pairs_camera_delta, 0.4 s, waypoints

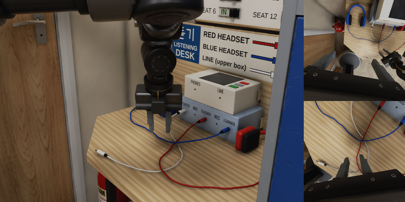R 20 68 829, 3 81 58, 100 1 -7, 32. L -90 -271 943, 0 93 36, 55 30 -78, 110. Camera 1166, 0 -93 -36

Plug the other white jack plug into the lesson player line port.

R: position x=-106 y=+10 z=+2 rotation rx=+2.6 ry=-33.0 rz=-9.4 | L: position x=+0 y=+0 z=+0
